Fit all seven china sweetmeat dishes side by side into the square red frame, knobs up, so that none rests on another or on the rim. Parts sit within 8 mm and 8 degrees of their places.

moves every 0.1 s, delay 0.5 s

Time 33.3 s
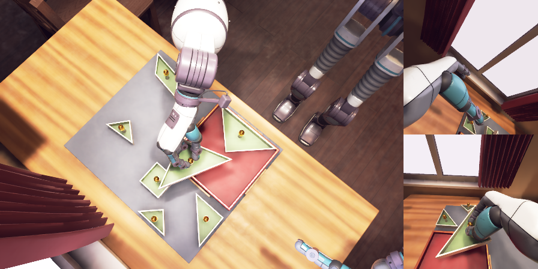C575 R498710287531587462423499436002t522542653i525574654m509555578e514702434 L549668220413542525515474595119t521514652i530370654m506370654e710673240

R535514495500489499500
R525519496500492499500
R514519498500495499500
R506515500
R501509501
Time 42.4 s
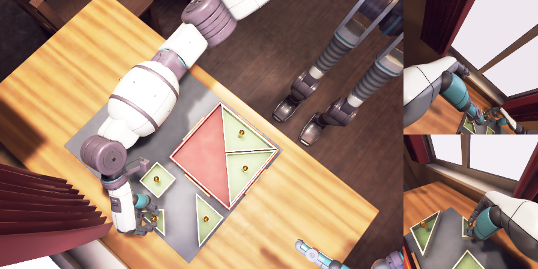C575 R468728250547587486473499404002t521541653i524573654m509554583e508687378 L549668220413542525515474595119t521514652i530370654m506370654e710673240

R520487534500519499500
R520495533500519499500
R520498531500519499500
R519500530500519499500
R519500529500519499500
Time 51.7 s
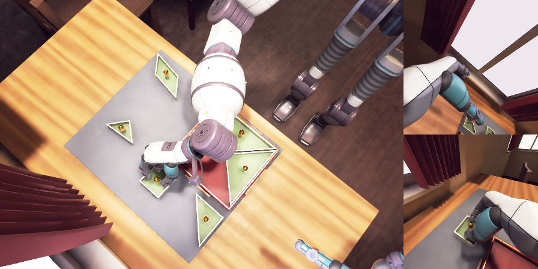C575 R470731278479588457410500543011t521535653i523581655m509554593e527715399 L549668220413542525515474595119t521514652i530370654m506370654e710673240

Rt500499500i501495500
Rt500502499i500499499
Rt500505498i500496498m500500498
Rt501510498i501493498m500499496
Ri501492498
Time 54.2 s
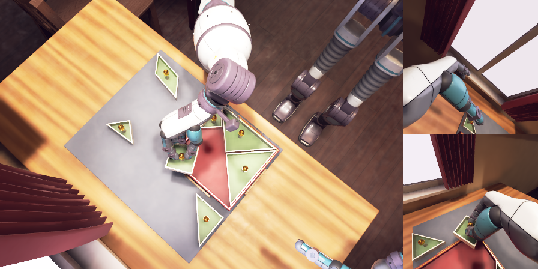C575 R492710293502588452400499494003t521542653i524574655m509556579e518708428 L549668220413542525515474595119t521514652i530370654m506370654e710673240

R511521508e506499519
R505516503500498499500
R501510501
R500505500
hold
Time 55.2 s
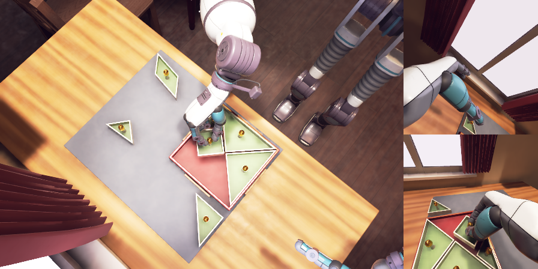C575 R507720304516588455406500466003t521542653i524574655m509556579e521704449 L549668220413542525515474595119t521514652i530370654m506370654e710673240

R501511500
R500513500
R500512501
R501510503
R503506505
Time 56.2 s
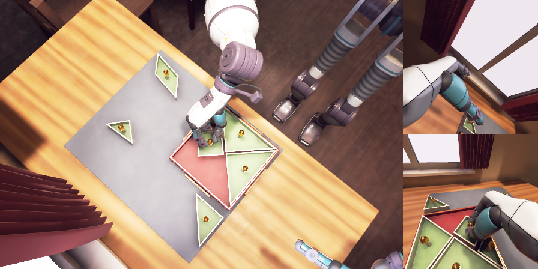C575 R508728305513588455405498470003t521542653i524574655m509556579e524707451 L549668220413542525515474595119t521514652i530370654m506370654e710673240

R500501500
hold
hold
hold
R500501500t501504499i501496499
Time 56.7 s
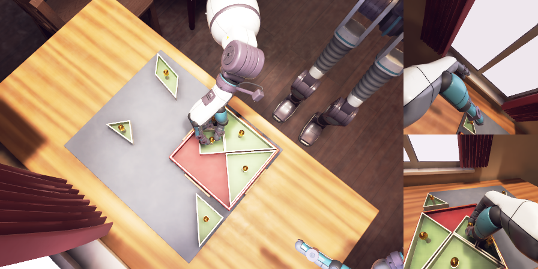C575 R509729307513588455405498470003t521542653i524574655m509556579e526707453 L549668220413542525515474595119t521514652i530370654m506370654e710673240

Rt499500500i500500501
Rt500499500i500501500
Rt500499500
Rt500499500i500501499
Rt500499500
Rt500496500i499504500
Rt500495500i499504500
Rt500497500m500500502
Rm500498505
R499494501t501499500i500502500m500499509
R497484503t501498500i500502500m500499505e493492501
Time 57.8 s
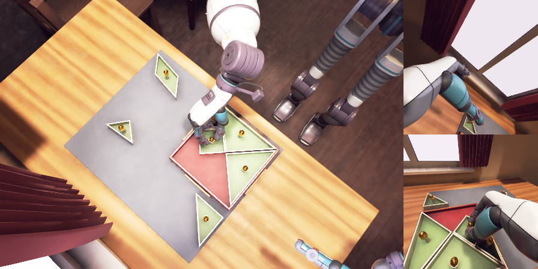C575 R509729307513588455405498470006t521539653i524576655m509556579e526708453 L549668220413542525515474595119t521514652i530370654m506370654e710673240

R488476505500501500500t500498500i500502500m500500503e488487503
R474475508500503500500m500500503e485483505
R459481510500505500500m500501504e486482507
R449488510500507500500m500500503e488483507
R445495510500507499500m500500503e490486506
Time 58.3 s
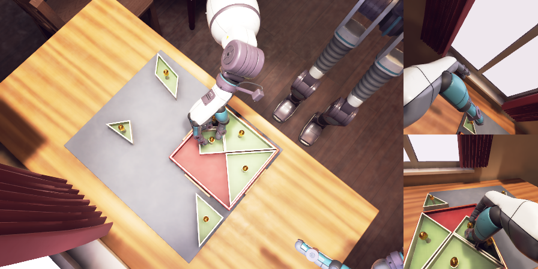C575 R509728307513588455405498470012t521535653i523581655m509554586e526707453 L549668220413542525515474595119t521514652i530370654m506370654e710673240

R444500510500508499500e493490504
R444501510499509500500m500500502e494493502
R444499509499509501500e494494499
R445503509500509500500e494496496
R444503507500509500500e494496493
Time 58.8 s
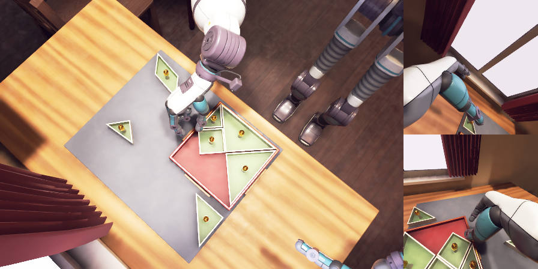C575 R489718312509588453402499478014t521534653i523582655m509554591e518698456 L549668220413542525515474595119t521514652i530370654m506370654e710673240

R447507506500508500500
R452512505500506501500
R463517502500505501500
R474521498
R486521495499502501500
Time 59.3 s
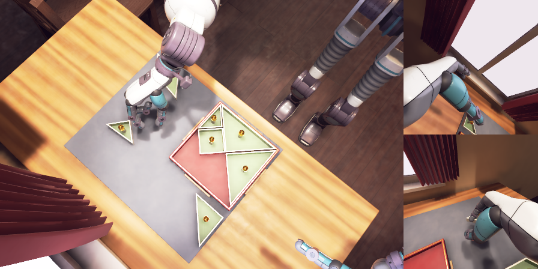C575 R463719316504588452400500491014t521534653i523582655m509554592e515695456 L549668220413542525515474595119t521514652i530370654m506370654e710673240

R495519495
R500513496
hold
R500502500
hold
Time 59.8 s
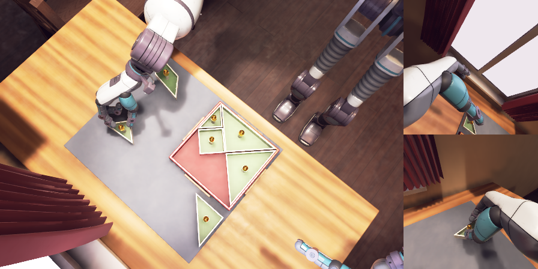C575 R442727318500587452400500500014t521534653i523582655m509554592e514697450 L549668220413542525515474595119t521514652i530370654m506370654e710673240

hold
hold
R500501500t500502500i500498500
R500502500t500503499i500497499
Rt501506499i501494499m500500497
R501501500t500502500i500498500m500500501
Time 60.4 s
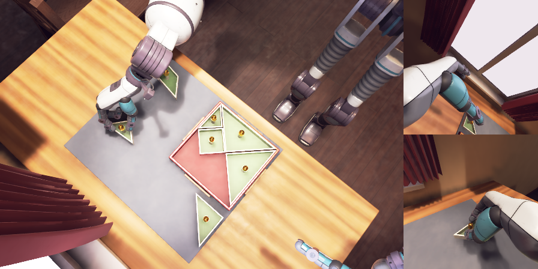C575 R442731317499587451400499500014t521534653i523582655m509554592e516699449 L549668220413542525515474595119t521514652i530370654m506370654e710673240

Rt500503501i500498501
Ri500498501
Rt500504500i501496500
Rt500506500i501494500
Ri501494500
Rt500502499i500498499
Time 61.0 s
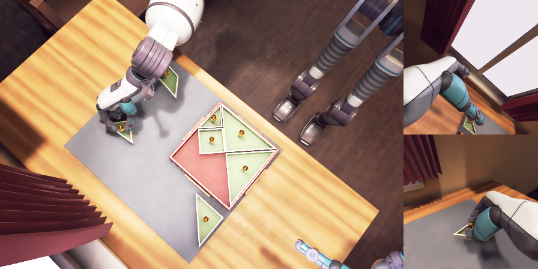C575 R442731317499587451400499500007t522538653i524578654m509554591e516699449 L549668220413542525515474595119t521514652i530370654m506370654e710673240

Rt500505498i500495498m500500497
Rt501507497i501493497m500499496
hold
Rt500507498i501493498m500500496
Rm500500496
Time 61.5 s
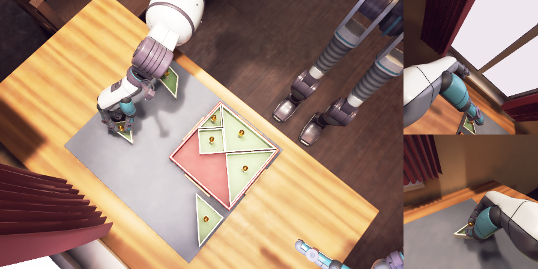C575 R442731317499587451400499500003t522541654i524574656m509554593e516699449 L549668220413542525515474595119t521514652i530370654m506370654e710673240

R500498500m500500496
R500490500t501507498m500500496
R500480500e493491501
R502466499m500500496e489487500
R508457498501501500500e489487498
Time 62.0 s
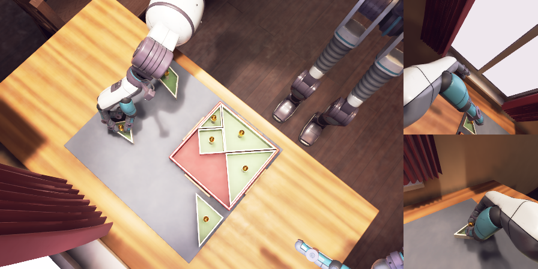C575 R442731317499587451400499500002t521542653i524574655m509554588e516699449 L549668220413542525515474595119t521514652i530370654m506370654e710673240

R523458491m500500496e492494492
R539467485500501500500e497501488
R551483480500502499500t502507499m500501498e503511484
R555491479e507516480
R557499478501502499500e509520476
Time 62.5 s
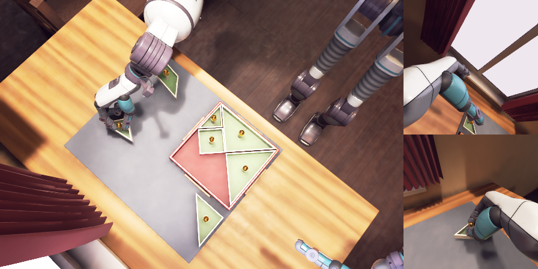C575 R442724317499587451400499501002t521542653i524574655m509554583e514696449 L549668220413542525515474595119t521514652i530370654m506370654e710673240

R557501478501503500500e510521473
R557501477500503500500e512521470
R558500477500502500500e513520468
R558500477500502499500e514520466
R557501478501502499500e515520464
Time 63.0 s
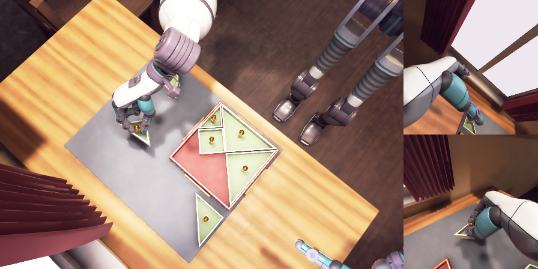C575 R464710308498587451400499504002t521542653i524574655m509555579e514700441 L549668220413542525515474595119t521514652i530370654m506370654e710673240

R553505479e516519466
R548509481501501500500e517518471
R537516486500501500500e517516481
R525520490e514512491
R513521495
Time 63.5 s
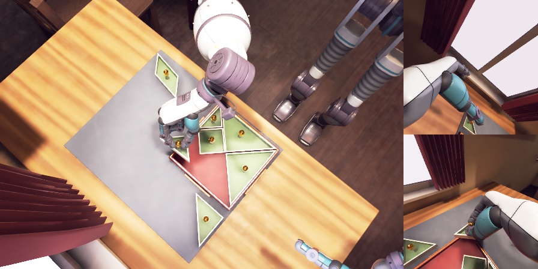C575 R489710298495587451400499508002t521542653i524574655m509555579e519709429 L549668220413542525515474595119t521514652i530370654m506370654e710673240

R506517498
R501510500
hold
R500501500
hold
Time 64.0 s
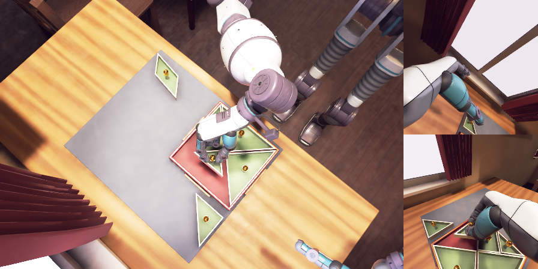C575 R511717289494587452401499511002t521542653i524574655m509555579e528718417 L549668220413542525515474595119t521514652i530370654m506370654e710673240

hold
hold
R501503499500502500500
R502506499500503500500
R502510499501503500500
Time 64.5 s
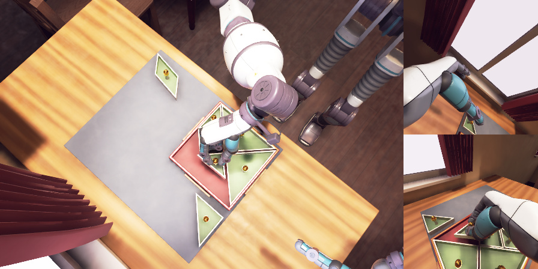C575 R512721289494587451401499510002t521542653i524574655m509555579e529719418 L549668220413542525515474595119t521514652i530370654m506370654e710673240

R501512499
R501513500
R501512501e501501506
R501509502
R502506504
R504504504
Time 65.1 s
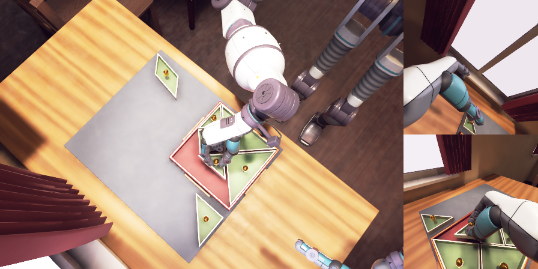C575 R512723288493587452401499514002t521542653i524574655m509555579e531720417 L549668220413542525515474595119t521514652i530370654m506370654e710673240

R503502504
R502502502
R501502502
hold
R500501500
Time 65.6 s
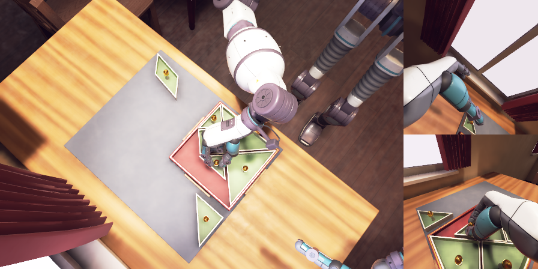C575 R513728289493588452401499514002t521542653i524574655m509555579e532721419 L549668220413542525515474595119t521514652i530370654m506370654e710673240

hold
hold
hold
Rt501504499i501496499
Rt500499500i500499500
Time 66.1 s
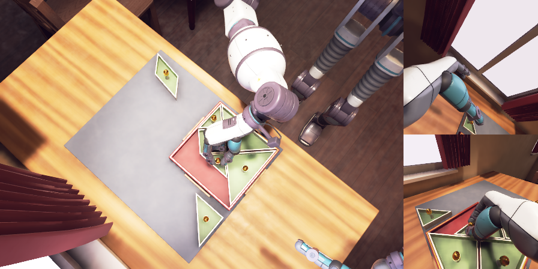C575 R514730290493588452401499514002t522542653i524574655m509555579e533721420 L549668220413542525515474595119t521514652i530370654m506370654e710673240

Ri500501500
Rt500499500
Rt500499500i500501500
Rt500499500i500501500
Rt500496500i499504500
hold
Rm500500502
Rm500497505
Rm500499508
Rm500500505
R500494502t500498500i500502500m500500504
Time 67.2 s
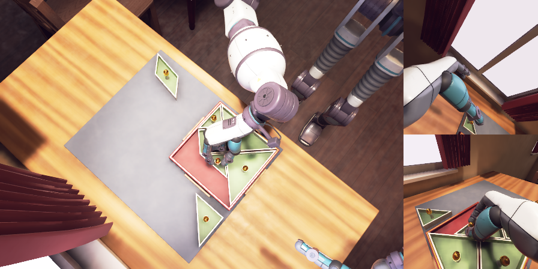C575 R514730290493588452401499514006t521539654i524577655m509555579e533721420 L549668220413542525515474595119t521514652i530370654m506370654e710673240

R500484504t500497500m499502505
R495476513e490492506
R488474527500501500500m500502504e486488520
R480480540500502499500e486485536
R476489548501502499500m500500502e488484547
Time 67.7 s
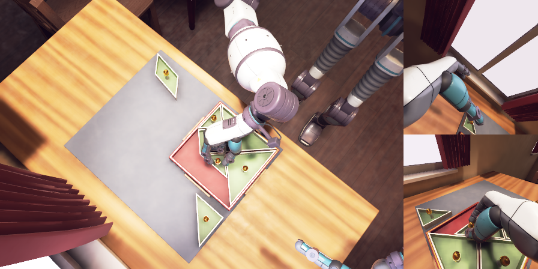C575 R514730290493588452401499514010t521536653i523580655m509553586e533721420 L549668220413542525515474595119t521514652i530370654m506370654e710673240

R473495550501502500500m500499501e490481554
R472499551501503500500m500499501e492478556
R472499550500503500500e494475557
R472500551501503500500e496471557
R472501551501504500500e497468556
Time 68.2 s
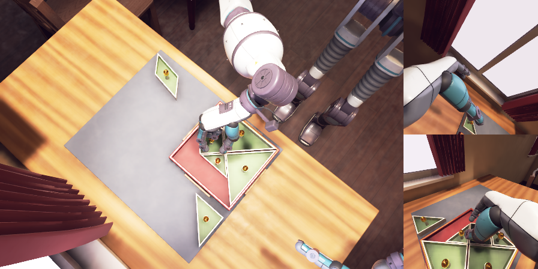C575 R509719302492587452401500516014t521534653i523582655m509555592e527715433 L549668220413542525515474595119t521514652i530370654m506370654e710673240

R472499551501504500500e498463556
R473502550501503500500e500460555
R473503549501503500500e502457552
R473507547501503500500
R474510543
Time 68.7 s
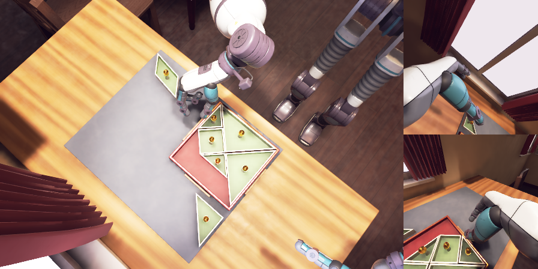C575 R496719326490588453402500519014t521534653i523582655m509554593e525705456 L549668220413542525515474595119t521514652i530370654m506370654e710673240

R478515534501502500500
R483520522e510490518
R489522511e508501507
R494519502e505506500
R499514498e503508497
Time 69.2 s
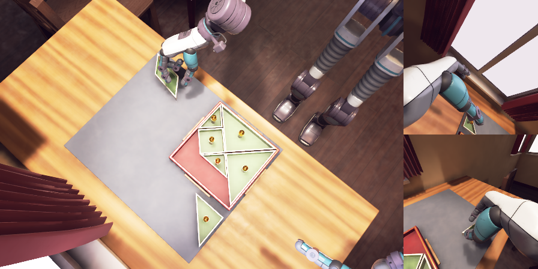C575 R483719351488588455403500525014t521534653i523582655m509554593e526685484 L549668220413542525515474595119t521514652i530370654m506370654e710673240

R500507498e501505497
R500503500
hold
hold
hold
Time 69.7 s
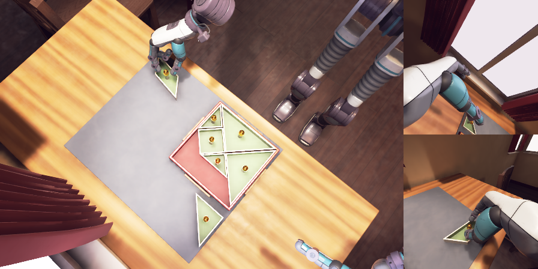C575 R475729361488589456403500526014t521534653i523582655m509554593e531681492 L549668220413542525515474595119t521514652i530370654m506370654e710673240

hold
Rt500502500i500498500
Rt501505499i501494499m500500499
Rt500503500i500496500m499500500
Rt500505500i500494500
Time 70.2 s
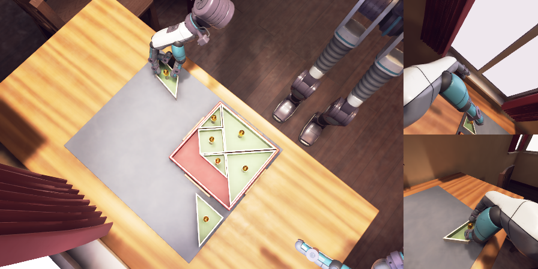C575 R475731361487589456404499526014t521534653i523582655m509554593e531681492 L549668220413542525515474595119t521514652i530370654m506370654e710673240

Ri500496500m500500501
Rt500504500i501494500
Rt500505500i501494500
Rt500501500i500499500
Rt500504498i500496498m500500499
Rt501508497i501493497m500499496
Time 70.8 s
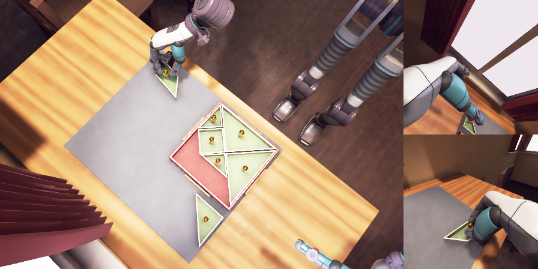C575 R475731361487589456404499526006t521538653i524576655m508554593e531681492 L549668220413542525515474595119t521514652i530370654m506370654e710673240

hold
Ri501492498m500500496
R500500500m500500496
Rm500500496
R500496500m500500496
